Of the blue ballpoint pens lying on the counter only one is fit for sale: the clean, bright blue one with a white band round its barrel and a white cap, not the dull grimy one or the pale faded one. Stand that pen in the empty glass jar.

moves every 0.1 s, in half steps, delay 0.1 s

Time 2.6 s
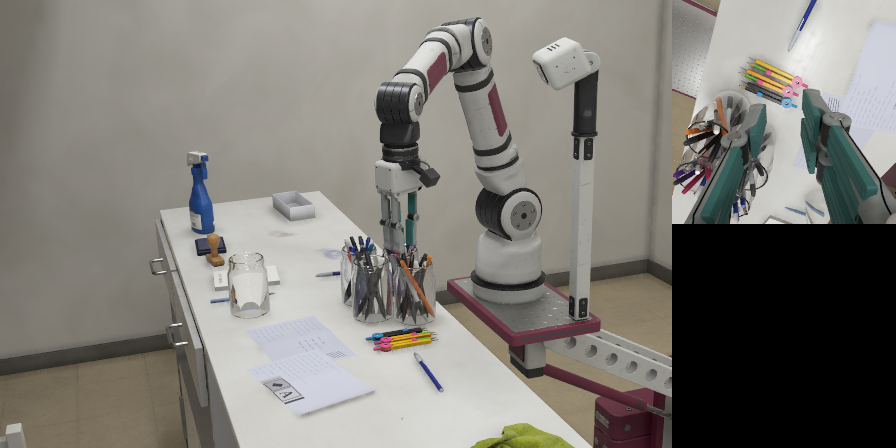C518 R523631626501600501419501441030e558554704

R525556417496532502500e456532441
R526558419496532502500
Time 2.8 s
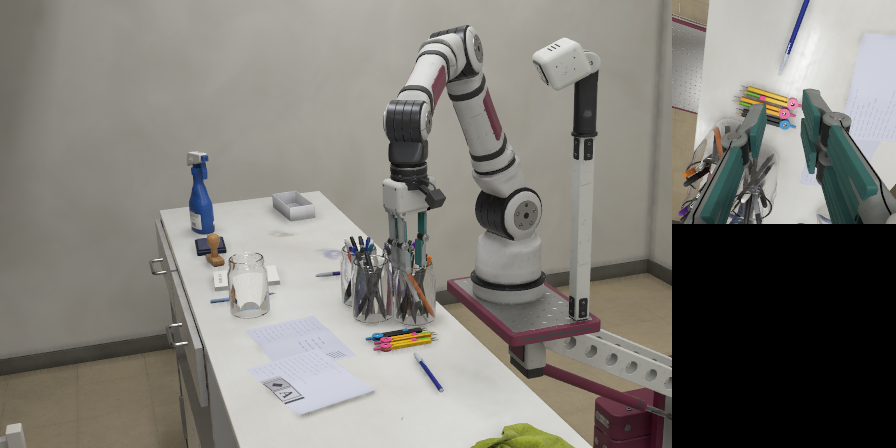C518 R526638617500600501413501451030e553558698

R526562419498532501500
R523564423498532501500
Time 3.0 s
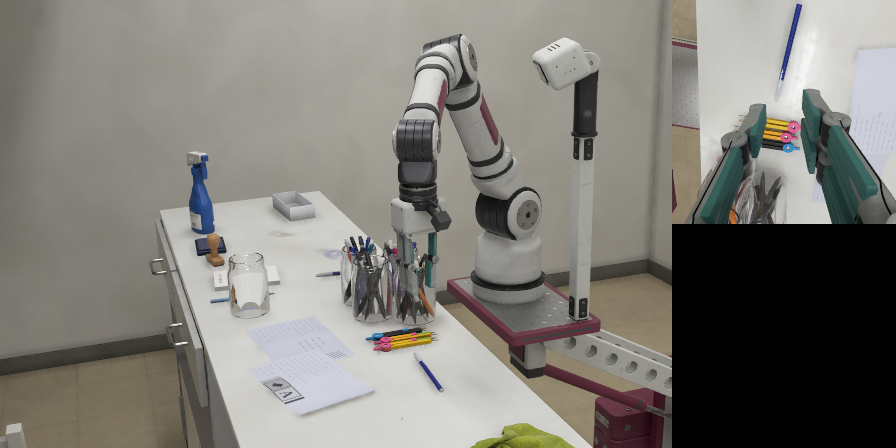C518 R529647606501600501406501465030e550562690

R518562431499526503500
R513556445499520503500
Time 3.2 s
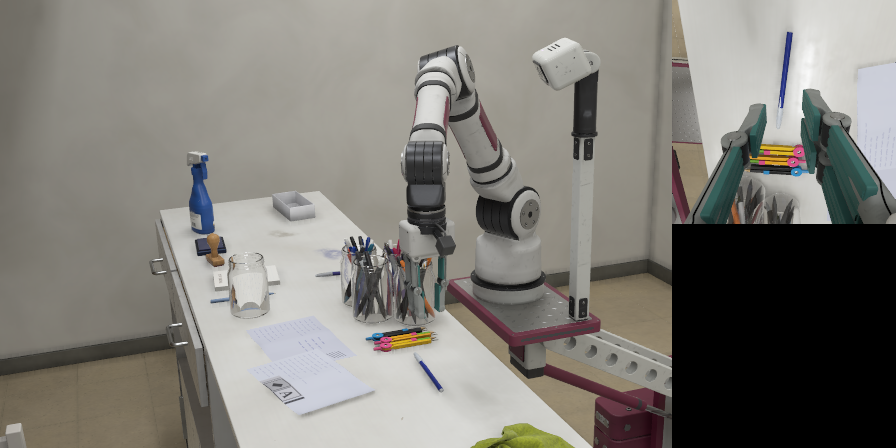C518 R531652600500600501404501472030e548566682

R510548460498512501500
R506536475
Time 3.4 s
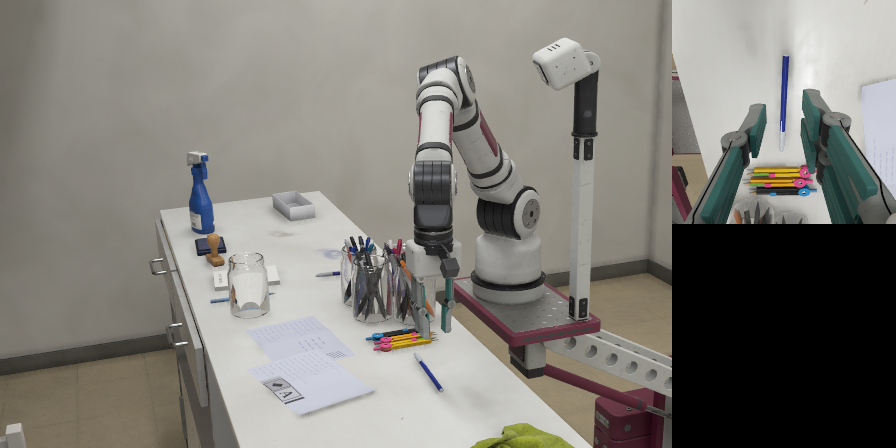C518 R532659594500600501403501477030e547570677

R503520488
R500506496
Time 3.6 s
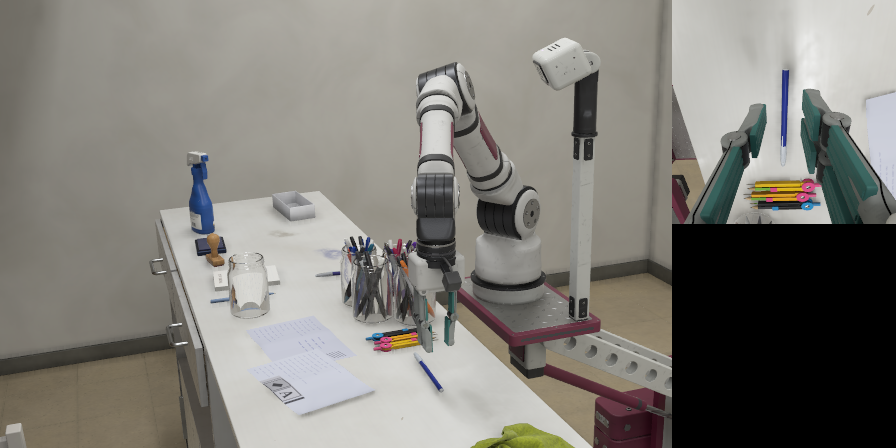C518 R532661593500600501403501477030e547572675

hold
R501496502498500501500
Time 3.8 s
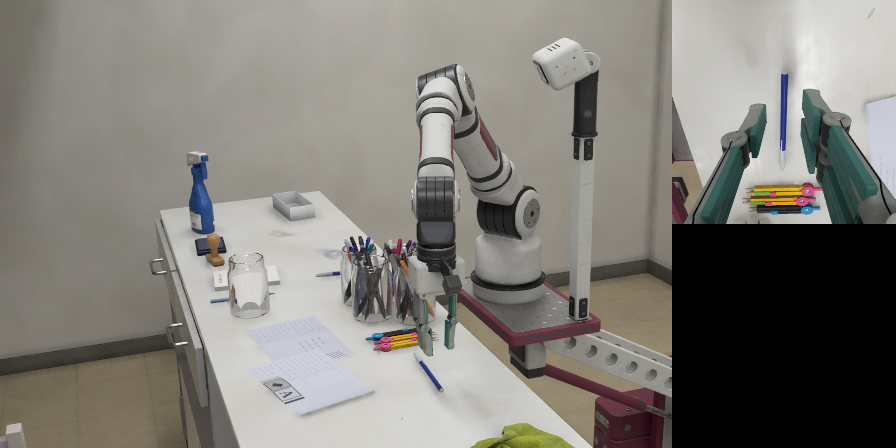C518 R532661593500600500403500477030e547572675

hold
hold
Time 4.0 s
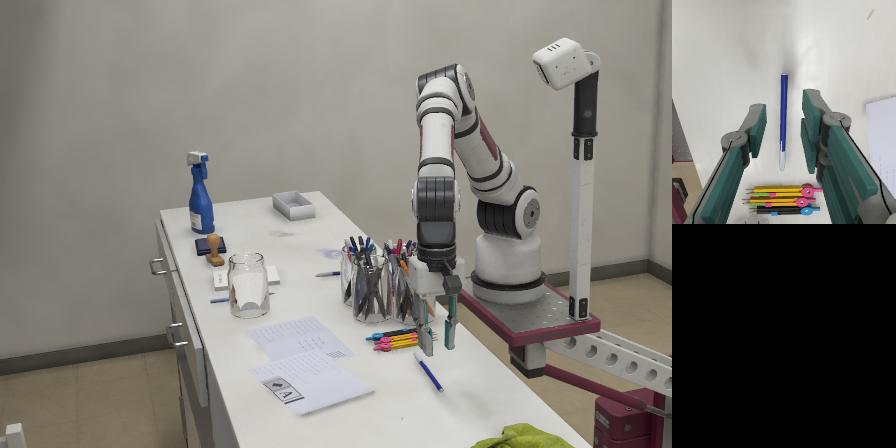C518 R532661593500600500403500477030e547571675

R501510502
R503534496500504500492
